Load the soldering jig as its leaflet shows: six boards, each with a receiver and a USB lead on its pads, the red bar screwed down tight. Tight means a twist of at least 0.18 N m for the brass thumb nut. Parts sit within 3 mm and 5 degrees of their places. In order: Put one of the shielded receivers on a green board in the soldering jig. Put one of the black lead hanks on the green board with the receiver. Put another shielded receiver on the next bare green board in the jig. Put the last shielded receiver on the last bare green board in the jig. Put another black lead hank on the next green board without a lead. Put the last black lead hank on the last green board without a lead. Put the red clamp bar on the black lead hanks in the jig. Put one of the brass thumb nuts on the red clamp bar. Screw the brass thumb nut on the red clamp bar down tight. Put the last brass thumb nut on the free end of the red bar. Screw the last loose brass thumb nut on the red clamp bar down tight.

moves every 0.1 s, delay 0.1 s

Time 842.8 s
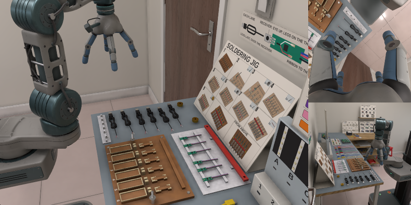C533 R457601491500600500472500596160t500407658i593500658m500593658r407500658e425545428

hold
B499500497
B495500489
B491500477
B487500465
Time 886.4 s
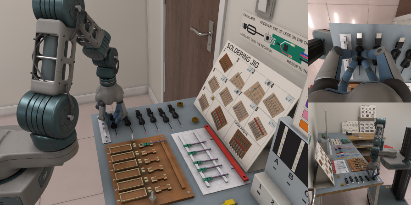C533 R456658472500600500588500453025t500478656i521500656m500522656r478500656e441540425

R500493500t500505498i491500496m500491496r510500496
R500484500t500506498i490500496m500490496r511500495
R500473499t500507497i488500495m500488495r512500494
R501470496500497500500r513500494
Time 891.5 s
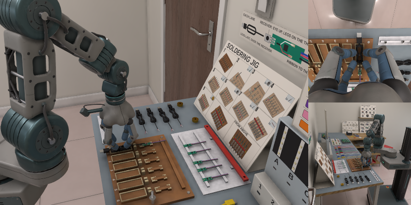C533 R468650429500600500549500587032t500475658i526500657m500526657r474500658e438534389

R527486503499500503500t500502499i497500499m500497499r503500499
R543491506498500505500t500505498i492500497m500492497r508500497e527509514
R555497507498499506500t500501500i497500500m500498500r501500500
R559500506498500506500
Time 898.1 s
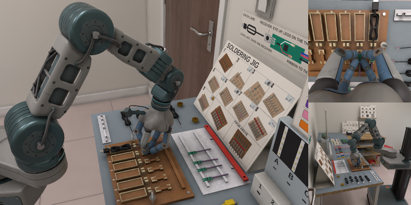C533 R493654426477597493546517587018t500481657i519500658m500518657r484500656e462545398

R500499500m500501500
R500498500r494500502
R500497500
R500496500r500500501
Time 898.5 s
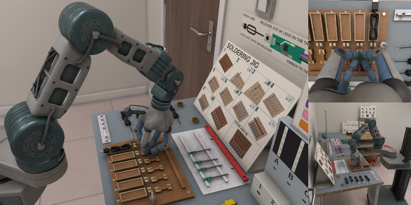C533 R493654426477597493546517587020t500481657i519500658m500520657r480500657e462545398

R500495500r502500500
hold
hold
hold
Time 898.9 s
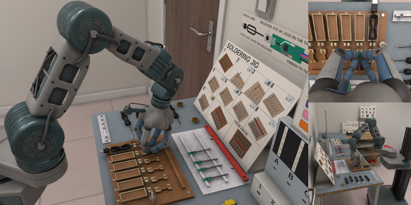C533 R493652426477597494546517587020t500481657i519500658m500520657r480500658e462544397

R506494500
R514489500
R529491500
R542496501500500499500
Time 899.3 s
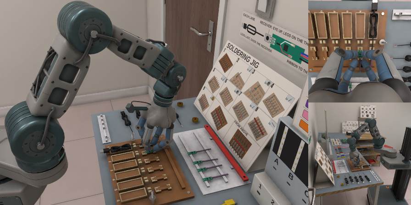C533 R496650426477597494546517587020t500481657i519500658m500520657r480500658e462544397

R551500501
R553501500
R549502500500500499500
R541504500
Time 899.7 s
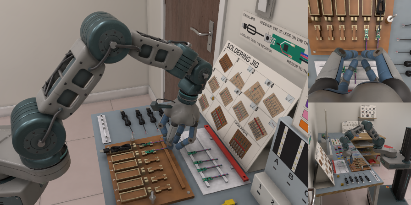C533 R516649426477597494546517587020t500481657i519500658m500520657r480500658e474552401

R527507500
R514508500
R505506500
hold
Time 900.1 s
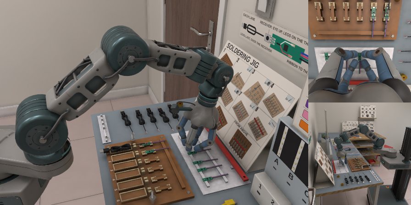C533 R528651425477597494546516587020t500481657i519500658m500520657r480500658e481560403

hold
hold
R500505501
R500510501
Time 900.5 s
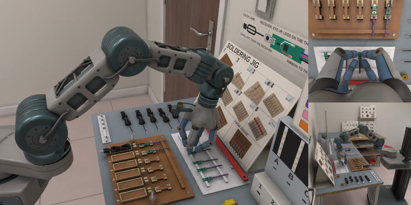C533 R529652425478597494546516587020t500481657i519500658m500520657r480500658e482561403

R500511501
R500508500
R499504500
hold
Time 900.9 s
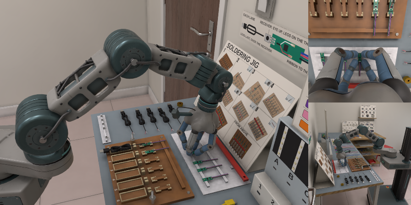C533 R529656426478597494546516587020t500481657i519500658m500520657r480500658e483562404

R500500500
hold
Rm500497500r503500500
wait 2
Rm500497500r503500500
hold
Rm500497500r503500500
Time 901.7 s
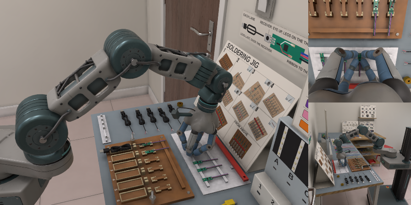C533 R528656426478597494546516587017t500481657i519500658m500517657r483500658e483562404

Rm500497500r503500500
Rm500497500r503500500
Rm500497500r503500500
Rm500497500r503500500
Rr503500500
Rm500497500
Rr502500499
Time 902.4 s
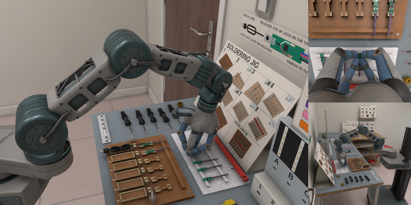C533 R528656426478597494546516587012t500481657i519500658m500512658r488500658e483562404

R500499500
R500495500
R498489499
R490484497
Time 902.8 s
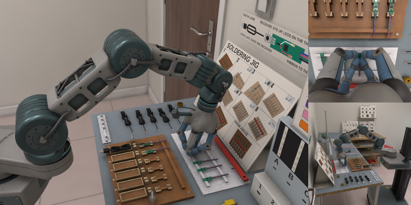C533 R529656426478597494546516587011t500481657i519500658m500511658r488500658e482562404

R479482494
R466487489
R456495486
R452499485500500501500
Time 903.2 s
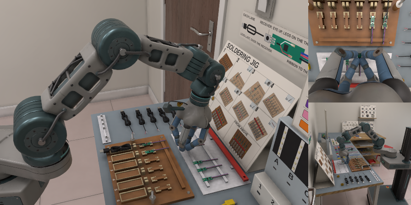C533 R520649423479597494546516587011t500481657i519500658m500511658r488500658e475554400

R454500486
R461501488500500502500
R471504491e485493489
R482506495e493499494
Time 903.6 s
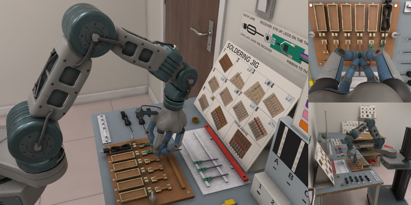C533 R501649418478597494546516587011t500481657i519500658m500511658r488500658e463544394

R491507497
R497505499
hold
hold
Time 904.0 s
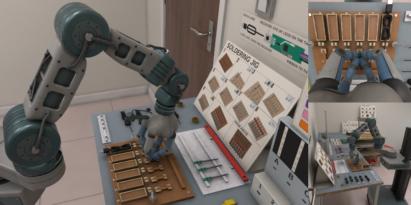C533 R496652416477597494546516587011t500481657i519500658m500511658r488500658e461544392

hold
R500503500500501500500
R499505500
R499505500
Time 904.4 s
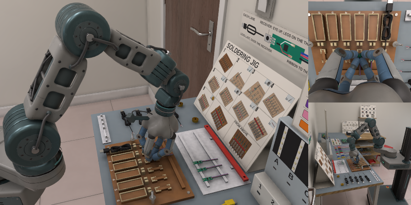C533 R496653416477597494547517587011t500481657i519500658m500511658r488500658e462544392

R500504500
R500503500
hold
hold
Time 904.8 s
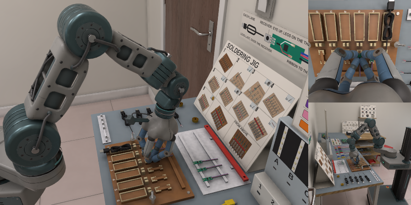C533 R496654416477597494547517587011t500481657i519500658m500511658r488500658e462545393

hold
Rm500508499r492500499
hold
hold
Rr495500500
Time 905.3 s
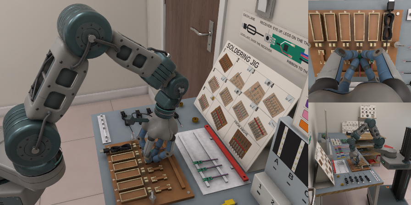C533 R495654416477597494547517587016t500481657i519500658m500516658r485500657e462545393

R501499500r495500501
hold
R501498501
R500498500r500500501
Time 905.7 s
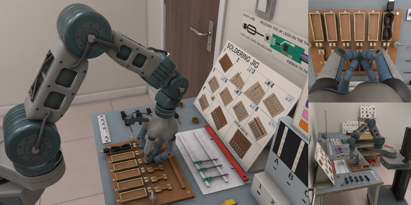C533 R496654416477597494547516587019t500481657i519500658m500519657r480500657e462545393

R499496500r501500500
R499496500
R500497500
hold
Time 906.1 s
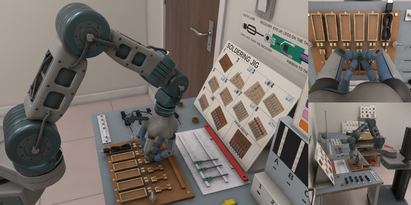C533 R496653416477597494547516587019t500481657i519500658m500519657r480500658e462544392

hold
hold
R506494500
R514489500500501500500
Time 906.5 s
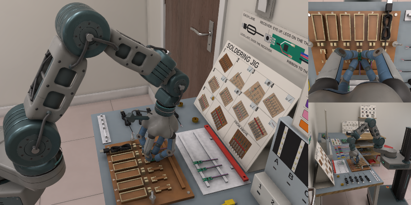C533 R496652416477597494547517587019t500481657i519500658m500519657r480500657e462544392

R529491499500503500500
R542496498500504499500
R552500498500504499500
R554500499500504499500
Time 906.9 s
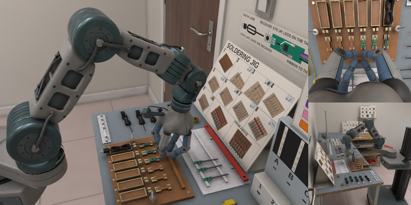C533 R510649416477597495550516585019t500481657i519500658m500519657r480500657e467547393

R550502498500504499500
R541504498500504499500
R527507499
R514508500
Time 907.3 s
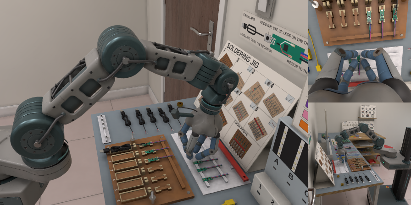C533 R528650415477597496555516582019t500481657i519500658m500519657r480500657e480558396

R505506500
hold
hold
hold
R500505500500498500500
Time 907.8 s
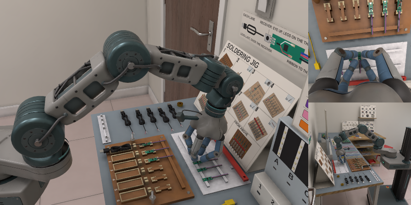C533 R532652415478597496555516582019t500481657i519500658m500519657r480500657e483561397

R500510500499496500500
R500511500
R500508500500499499500
R500505499
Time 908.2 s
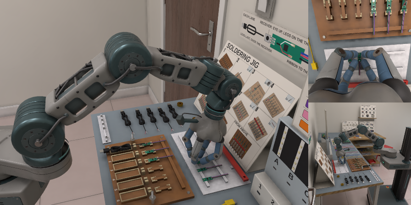C533 R532655415478597495552517584019t500481657i519500658m500519657r480500657e483562398

hold
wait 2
Rm500497500r503500500
hold
hold
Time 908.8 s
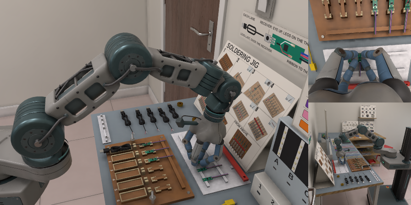C533 R532656414478598495552516584019t500481657i519500658m500519657r481500657e484563397

Rm500497500r503500500
hold
Rm500497500r503500500
Rm500497500r503500500
Rm500497500r503500500
Rm500497500r503500500
Rm500497500r503500500
hold
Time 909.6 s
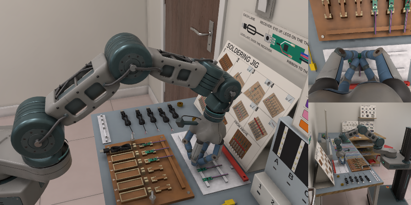C533 R532656414478598495552516584012t500481657i519500658m500512658r487500658e484563397

Rr503500500
R500499500
R499494500
R498489500
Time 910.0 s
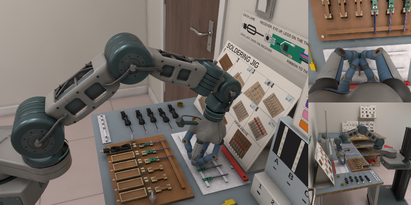C533 R532656414478598495552516584012t500481657i519500658m500512658r488500659e483562397

R490484498500499500500r502500499
R480482495500498501500
R466487491500498501500
R455495488500498501500
